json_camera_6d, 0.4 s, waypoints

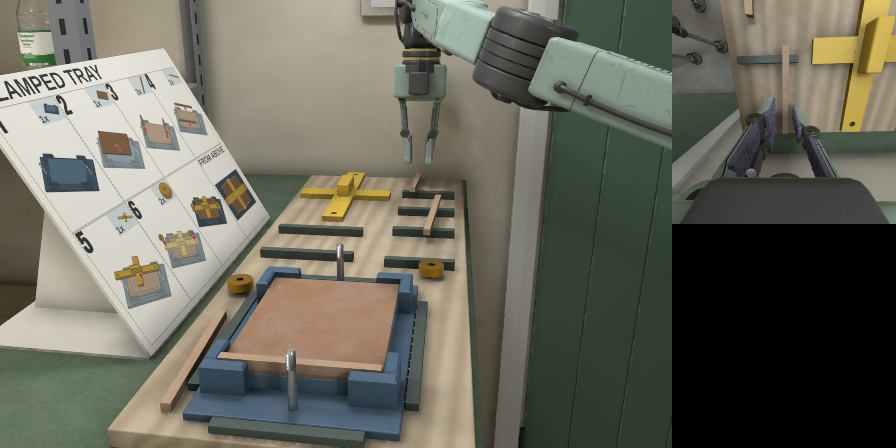R 142 -123 1086, 0 97 23, -98 -5 20, 22. Base. Camera 326, -2 -94 -33
{"arm": {"position": [0.142, -0.123, 1.086], "rotation": [-0.205, 0.225, -0.953, -0.979, -0.047, 0.199], "gripper": 0.022}, "base": [0.000, 0.000, 0.000]}

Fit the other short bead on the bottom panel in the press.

{"arm": {"position": [0.141, -0.090, 1.097], "rotation": [-0.202, 0.229, -0.952, -0.979, -0.049, 0.196], "gripper": 0.022}, "base": [0.000, 0.000, 0.000]}
